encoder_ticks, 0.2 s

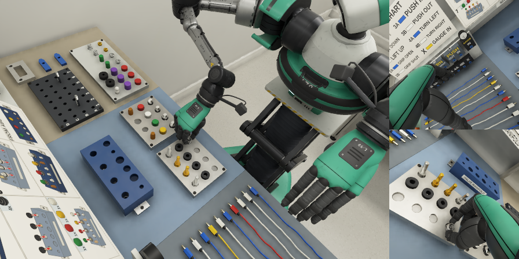R joints 89 60 -94 132 43 -75 79, 446 -141 35, 0 0 -100, 100 0 0, 5, tips 15 31 125, 16 59 126, 6 44 74, -10 40 66, -22 39 59. L joints 104 55 -61 116 76 -100 55, 475 181 296, 0 0 -100, -100 0 0, 96, tips 15 12 123, 21 -106 124, 4 -106 125, -13 -107 122, -28 -104 102. Torso joints 235. Base. Camera 814 157 727, -47 -37 -80, -74 66 13
3064,2732,982,3553,2539,1190,2949,5,15,31,125,16,59,126,6,44,74,-10,40,66,-22,39,59,3228,2677,1355,3370,2909,910,2677,96,15,12,123,21,-106,124,4,-106,125,-13,-107,122,-28,-104,102,235,0,0,2048

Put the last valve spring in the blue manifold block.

3064,2732,982,3553,2539,1190,2949,0,16,36,122,17,54,123,6,44,71,-10,40,63,-21,39,56,3228,2677,1355,3370,2909,910,2677,96,15,12,123,21,-106,124,4,-106,125,-13,-107,122,-28,-104,102,235,0,0,2048
